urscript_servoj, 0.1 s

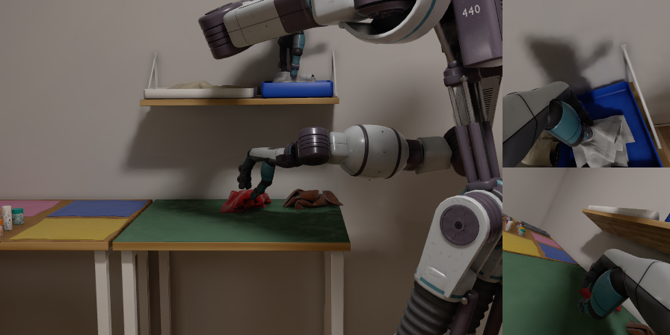R joints 32 31 -56 115 -28 -67 76, 633 -41 855, 51 5 -86, 86 -8 50, 26, tips 21 35 153, 30 81 155, 6 81 155. L joints 93 -2 -70 80 54 -92 45, 685 -285 1170, -13 13 -98, -87 46 18, 0, tips 20 -45 153, 30 -62 155, 6 -63 154. Torso joints 540. Base. Camera -784 1398 1202, 69 -71 -14, -72 -70 -1
servoj([0.5577, 0.5488, -0.9756, 2.0025, -0.4924, -1.1672, 1.3213]) # right
rq_move(200) # right
set_thumb([0.021, 0.035, 0.153]) # right
set_index([0.030, 0.081, 0.155]) # right
set_middle([0.006, 0.081, 0.155]) # right
servoj([1.6236, -0.0323, -1.2156, 1.3975, 0.9355, -1.6085, 0.7810]) # left
rq_move(255) # left
set_thumb([0.020, -0.045, 0.153]) # left
set_index([0.030, -0.062, 0.155]) # left
set_middle([0.006, -0.063, 0.154]) # left
set_torso([0.540])
set_base([0.000, 0.000, 0.0000])

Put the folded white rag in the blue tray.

servoj([0.5566, 0.5491, -0.9760, 2.0010, -0.4919, -1.1654, 1.3226]) # right
servoj([1.6609, -0.0385, -1.2893, 1.3514, 0.9921, -1.5522, 0.7934]) # left
set_thumb([0.023, -0.065, 0.147]) # left
set_index([0.029, -0.049, 0.149]) # left
set_middle([0.006, -0.058, 0.151]) # left
set_base([0.000, 0.000, 0.0001])
